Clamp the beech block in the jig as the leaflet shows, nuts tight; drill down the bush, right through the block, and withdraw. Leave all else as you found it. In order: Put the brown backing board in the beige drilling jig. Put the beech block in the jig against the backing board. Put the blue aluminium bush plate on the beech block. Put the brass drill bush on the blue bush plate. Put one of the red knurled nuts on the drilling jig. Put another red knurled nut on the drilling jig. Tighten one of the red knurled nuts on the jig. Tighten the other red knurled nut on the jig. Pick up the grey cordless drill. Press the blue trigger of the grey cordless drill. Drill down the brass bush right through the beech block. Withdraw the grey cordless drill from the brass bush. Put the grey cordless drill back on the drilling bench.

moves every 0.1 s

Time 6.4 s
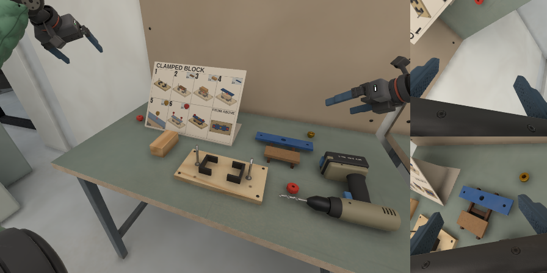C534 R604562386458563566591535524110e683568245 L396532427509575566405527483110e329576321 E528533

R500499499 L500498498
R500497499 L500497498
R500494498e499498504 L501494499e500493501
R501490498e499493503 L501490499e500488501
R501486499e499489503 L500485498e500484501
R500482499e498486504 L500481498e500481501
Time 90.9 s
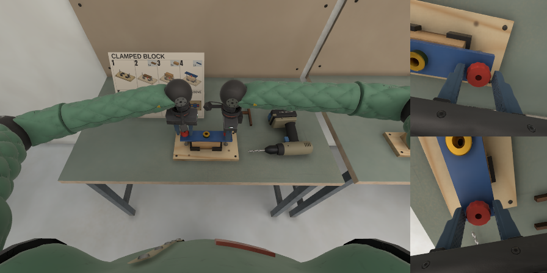C555 R523659366500600500492500600041e643586335 L479658367500600500400500495041e360610326 E500554

R500498499500442500500e497483509 L500499499500443500500
R499498499500442500500 L500499499500443500500
R500498499500443500500 L500499499500443501500
R500498499500445500500 L500499499500444501500e510521492
R500499499500453500500 L501499499500452500500
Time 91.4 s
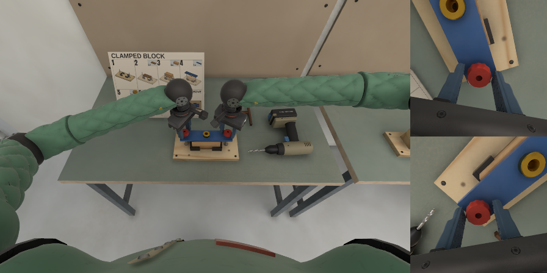C555 R523659366500600500410500543041e643577338 L479658367500600500454500411041e364621320 E500554

R499499499500466500484 L500499499501466500484
R500499499499495500500 L500499499501496500500
R500498499500524500500e498505500 L500499499500524500500
R500498500500544500500 L500499499500544501500
R500498500500554500500 L500499499500554501500
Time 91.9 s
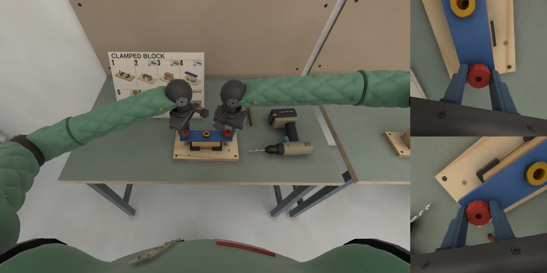C555 R523659367500600500412500548032e643578338 L479658367500600500450500414032e363621321 E500554

R500498500500558500492 L500499500500558500492
R499498500500558500500 L500499500500558500500
R499498500500557500500e499515496 L500499500500557500500
R499498499500557499500 L500499500500558500500
R500498499500557499500 L500499500500558500500
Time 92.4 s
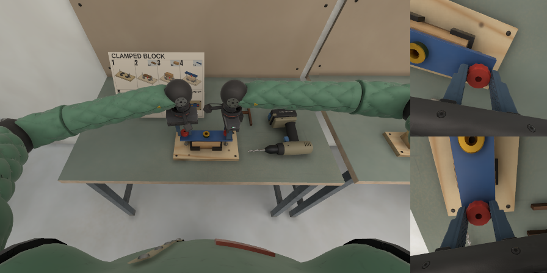C555 R523659367500600500497500600032e643586335 L479658367500600500400500500032e360609327 E500554

R500498499500558500500 L500499500500559500500e499477513
R500498499500557500500 L501499500500557500500
R500498499500557500500 L501499500501558500500
R499498499500556500500e497517495 L501499500501558500500
R499498499500558500500 L501499500500559500500
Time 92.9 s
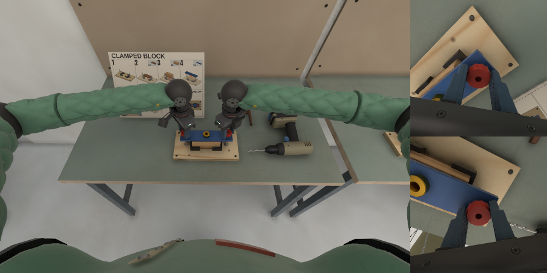C555 R523659367500600500586500551032e643596330 L479658367500600500452500588032e358598332 E500554

R499498499500557499500 L501499500501557500500
R499498499500556499500 L502499499501556500500
R499498499500558500500e494518494 L502499499500558500500e503481511
R499498499500557500500 L502499499500557500500
R499498499500558499500 L502499499500559500500
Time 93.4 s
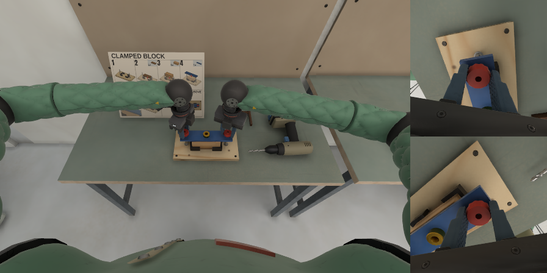C555 R523659366500600500587500450032e642605326 L479658367500600500552500586032e358588336 E500554

R499498499500557499500 L502499498500558500500
R499498499500555500500 L501499498500556500500
R499498499500547500500e493516495 L501499498500548500500
R499498499500535500500 L501499498500535500500
R499498499500519500500 L501499498500520500500
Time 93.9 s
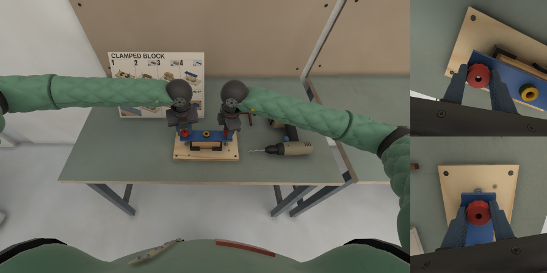C555 R523659366500600500516500401032e640615321 L479658367500600500599500513032e358581338 E500554

hold
hold
R499498499500485500510 L501499498500485500510e502503501
R499498499500469500509 L501499498500469500509
R499498499500455500500 L501499498500455500500
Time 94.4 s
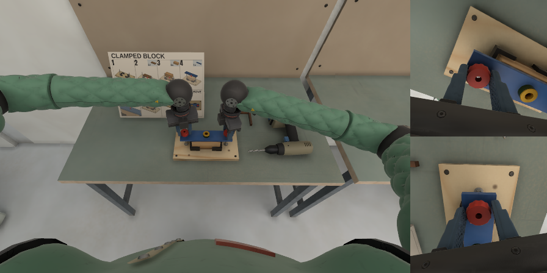C555 R523659366500600500531500405042e640613322 L479658367500600500596500528032e358582338 E500554

R500499499500447500500 L501499498500447500500
R500499499500444500500 L501499498500444500500
R501499499500442500500e502479512 L501499498500442500500
R501498499500442500500 L501499498500441500500
R501498499500443500500 L501499499501442500500e503517495
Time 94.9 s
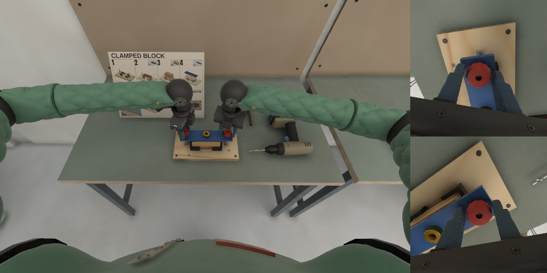C555 R523659366500600500597500477041e642602328 L479658367500600500527500596041e358591335 E500554

R500499499500443501500 L500499499501442500500
R500499499499442500500 L500499499500442500500
R499499499500442500500 L499499499500442500500
R499498500500443501500e499481510 L500498500501443500500
R500498499500444500500 L500499499501444500500
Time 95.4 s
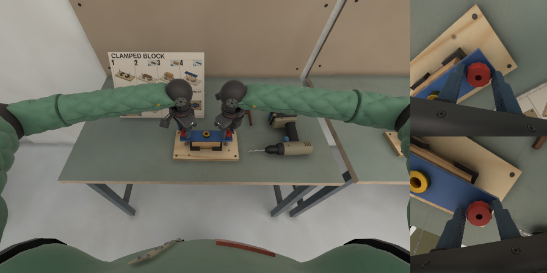C555 R523659367500600500568500573041e643593332 L479658367500600500429500571041e359601330 E500554

R500498499500443500500 L500499498500443500500e504519493
R500499498500443500500 L500499498500443500500
R500498499500443500500 L500499499501443500500
R500498499499442500500 L501499499501442500500
R500498499499444500500e497484508 L500499499500444500500
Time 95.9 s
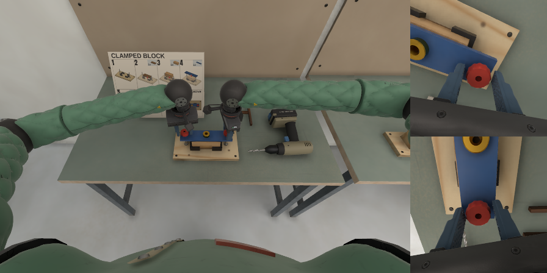C555 R523659367501600500471500596041e643584336 L479658367500600500403500474041e360611325 E500554

R500499499500443501500 L500499499500443500500
R500499499500443501500 L500499499500443500500
R500499499500444500500 L500499499500444500500e510522491
R500498499500451500500 L500499499500452500500
R499498499500466500476 L500499500500466500476
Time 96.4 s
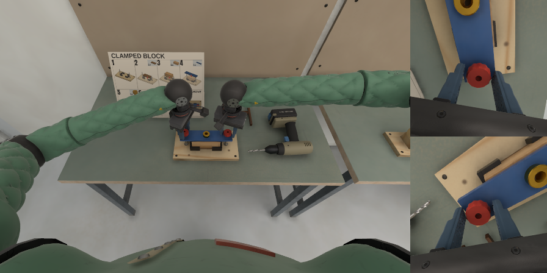C555 R523659367500600500404500527041e642576338 L479658367500600500470500405041e364623320 E500554

R500499499500496500500e497497503 L500499499500496500500
R500499499500524500500 L500498499501524501500
R500498499500543500500 L500498499501543501500
R500498499500554500500 L500498499500554500500
R499498499500557500500 L500498499500557500500
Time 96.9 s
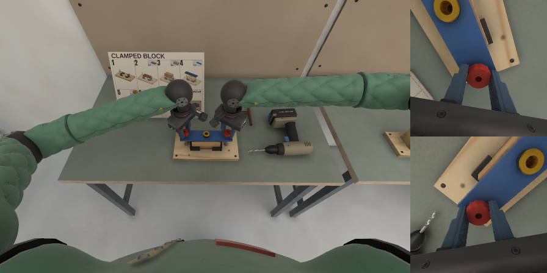C555 R523659366500600500424500565030e643579337 L479659367500600500432500426031e362618322 E500554

R499498499500557500500e498516496 L500498500500557500500
R499498499500557500500 L500498500500557500500
R499499499500557500500 L500498500500557500500
R499498499500557500500 L500498500501557500500
R499498499500557500500e497517496 L501498500501557500500e498478513
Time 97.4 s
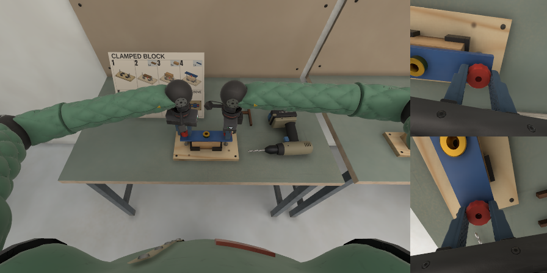C555 R523659367500600500519500598030e643589334 L479659367500600500403500522031e359607328 E500554

R499499499500557500500 L501498500500557500500
R499499499500556500500 L501498500500557500500
R499499499500556500500 L501498500500557500500
R499499499500557500500e496517495 L501498500500557500500
R499499499500558500500 L501498499500558500500
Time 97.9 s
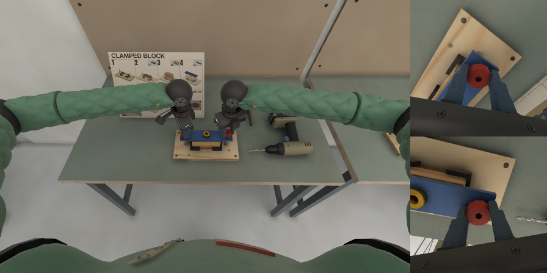C555 R523659367500600500595500532030e643597330 L479659367499600500471500596031e358596333 E500554

R499499499500557500500 L501498499500557499500
R499499499500558499500 L501498499500559499500e503480510
R499499499500558499500 L501498499500558500500
R499499499500558500500 L501498499500558500500
R499499499500558500500 L501498499500558500500
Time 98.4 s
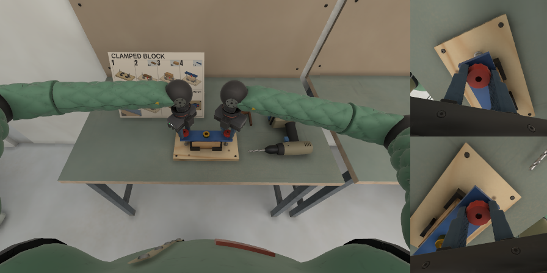C555 R523659366500600500575500434030e642608325 L479659367500600500569500572031e358586336 E500554

R499499499500555500500e493519493 L501498499500555500500
R499499499500548500500 L501498498500548500500
R499499499500536500500 L501498498500535500500
R500499499500489500500 L500499499500488500500
hold
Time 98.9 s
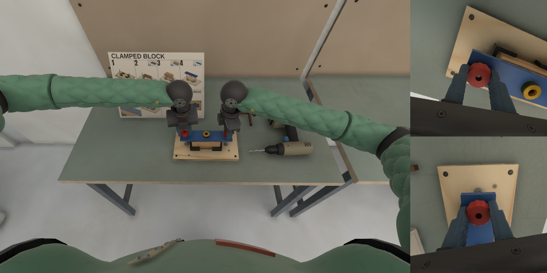C555 R523660366500600500529500404030e640614322 L479659367500600500597500525030e358582338 E500554

hold
hold
hold
R500499499500484500511 L500499500500485500511
R500499499500468500500 L500499500500469500500
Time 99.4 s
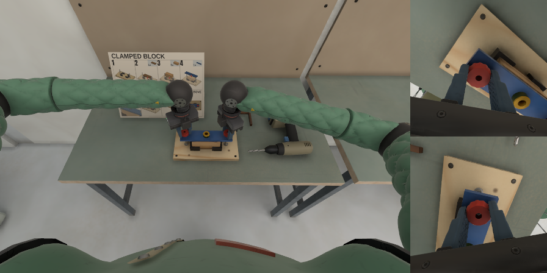C555 R523660367500600500550500413038e641612323 L479659367500600500589500546039e358584338 E500554

R500499499500455500500 L499499500500455500500
R500498499500446500500e503479512 L499499499500446500500e501515495
R500498499500443500500 L500498498501443500500
R500498499500441500500 L500498498501442500500
R500498499500441500500 L500499499500441500500
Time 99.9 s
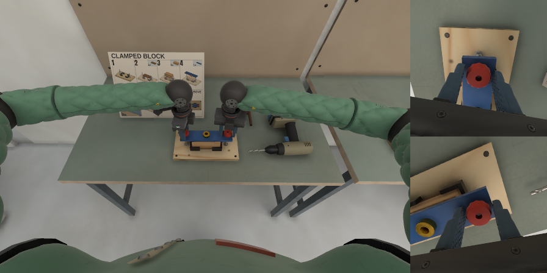C555 R523659366501600500600499496041e642602328 L479659367500600500509500600041e358591334 E500554

R500498499500442501500e501480510 L500499499500442500500
R500498499499442501500 L500499499501442500500
R500498499500443500500 L500499499501443500500
R500499499500451500500 L500499499500451500500e503516494
R500499499500465500500 L500499499500465500476
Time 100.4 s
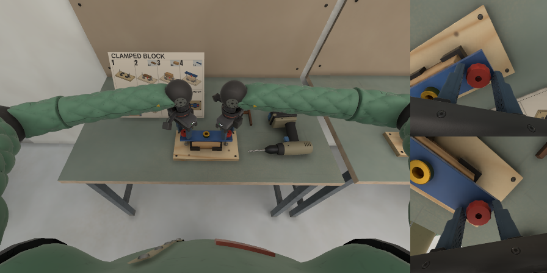C555 R523660366500600500560500580041e643592332 L479659367500600500423500563041e359602330 E500554

R500498499500492500500 L500499499501492500500
R500499499500520500500 L500500498501520500500
R500499499500540500500 L500498499500540500500
R500499499500550500500e497515495 L500498499500550500500
R500499498500554500500 L500498499500555500500
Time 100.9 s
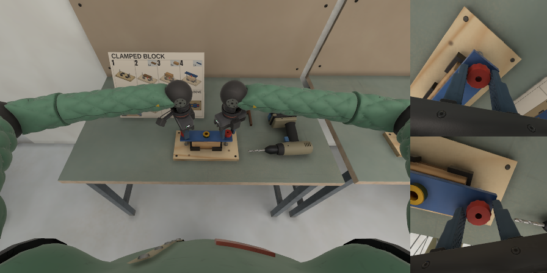C555 R523660366500600499592500538041e643596330 L479659367500600500465500594031e358598331 E500554

R500499499501555500500 L500498499500556501500
R500499499500555500500 L500498499500555501500
R500499499500553500500e495517495 L500498499500553501500e502482510
R500499499500540499500 L500498499500541500500
R500498499500481500500 L500499499500482500500
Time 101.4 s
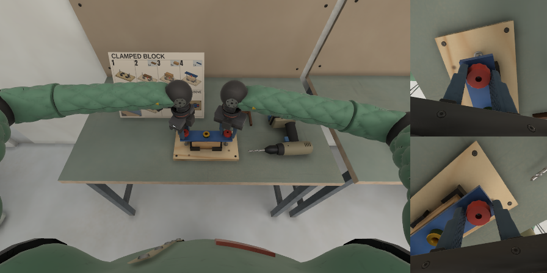C555 R523660366500600499591500459041e642604327 L479659367500600500543500590032e358589335 E500554

hold
hold
hold
hold
R500499499500508500476 L500499499500506500500
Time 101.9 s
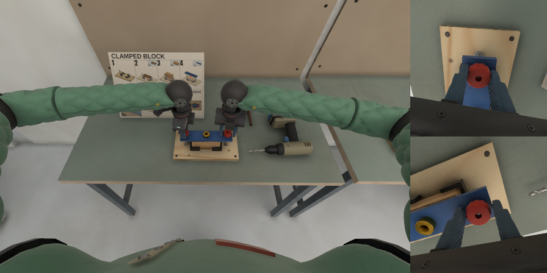C555 R523659366500600499599500486041e643602328 L479659367500600500518500598030e358592334 E500554

R500499499500516500500 L500499499500515500500
R500499499500522500500 L500499499500524500500
R500499499500527500500 L500499499500530500500
R500499500500531500500 L500499499500533500500
R500499500500531500500 L500499499501533500500
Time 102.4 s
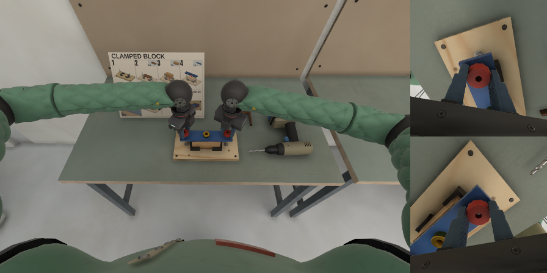C555 R523660366499600499583500445030e642606326 L479659367500600500556500583030e358589335 E500554

R500499500500532499500 L500499499501535500500
R500499499500533499500 L500499499500534500500
R500499499500534500500 L500498499500534500500
R500499499500534500500 L500498499500533500500
R500499499500529500500 L500498499500528500500
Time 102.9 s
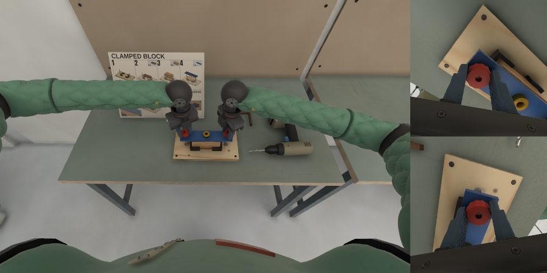C555 R523659366499600499543499410032e641612323 L479659367500600500592500539032e358585337 E500554

R500499499500522500500 L500498499500521500500
R500499499500513500500 L500498499500512500500
hold
R500499499500502499500
hold
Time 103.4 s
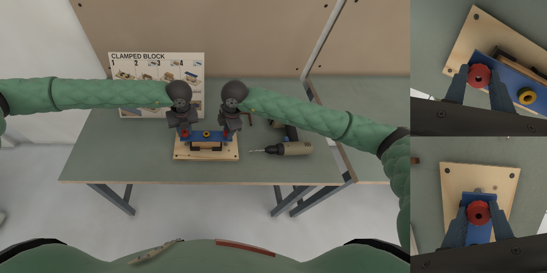C555 R523659366500600500529500404031e640615321 L479659367500600500597500526030e358583338 E500554

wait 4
L499498499
hold
hold
R500499499500500500500 L500499499
hold
hold
hold
R500499499500500500515 L500499499500500500516
hold
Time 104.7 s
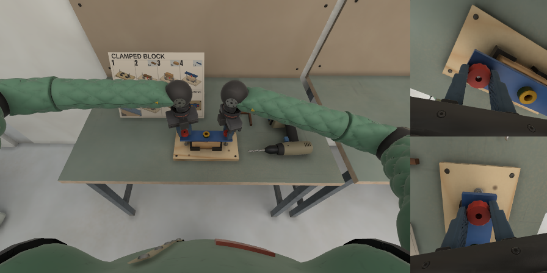C555 R523660367500600499528500404031e640615321 L479659367500600500597500525030e358583338 E500554

hold
hold
hold
hold
R500490499 L499490499500500500504
R501481499500500500506 L498480499500500500515
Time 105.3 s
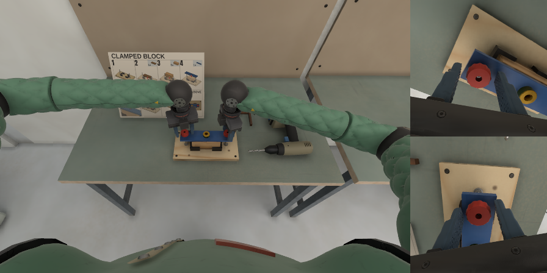C555 R523658366500600499528499404046e640614322 L479658367500600500597500525050e358583338 E500554

R506470499 L493469499
R515466498500499500512 L485465497500500500512
R531469499499493500500 L473466496501499496500
R543477500499486501504 L465471493502499492506
R542488502497472501500 L476476489503498485500
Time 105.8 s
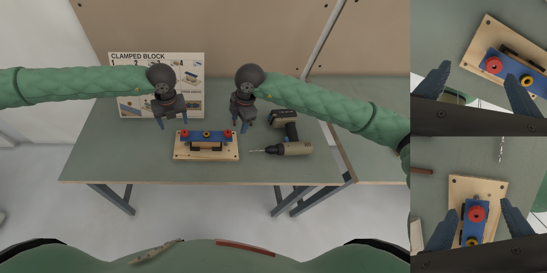C555 R535644366499600499538499407062e650605318 L468642365506600502596494526079e345574328 E500554

R536496505495459502500 L493479485504497478504
R528502506494453502500 L504482484504497475500
R525503507495452503500 L508483485503497475500e472504461
R525504507494450504504 L509482484503497474500e474503460
R525504506494450504500 L510481483503497474500e475504460
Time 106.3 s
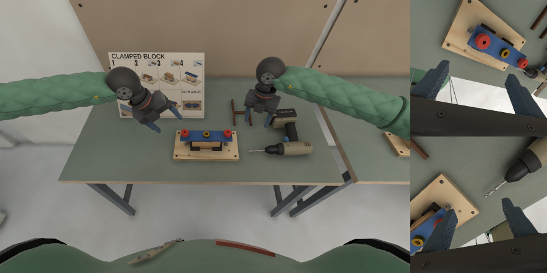C555 R551645370500599488594496466066e660595313 L469632358547588509583453529083e327575306 E500554

R524503506495450505500 L509481482503497474500e478506460
R524503505495451506500 L509481483503497474500e481504463
R524503506494450507500 L509480483503497473500
R525504507493450508500 L509480482503498473500
R524504506493452509500 L508480482502499474500
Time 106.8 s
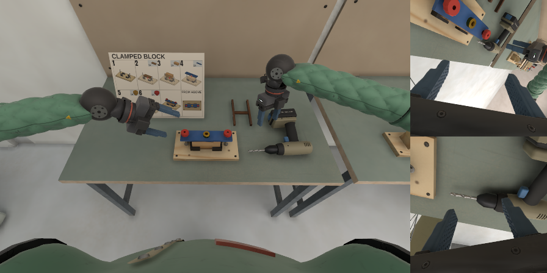C554 R564647374504598478584509553066e664590312 L473622350581557516551419529083e316576286 E500554

R525503507492451511500 L507481484502499475500
R524503506492451511500 L505483487502498479500
R524503506492451512500e501493503 L504486489501498483500e498515484
R524503506492451513500 L504490491501499487500e501518489
R524503506492454514500 L504493494501500491500e503519493
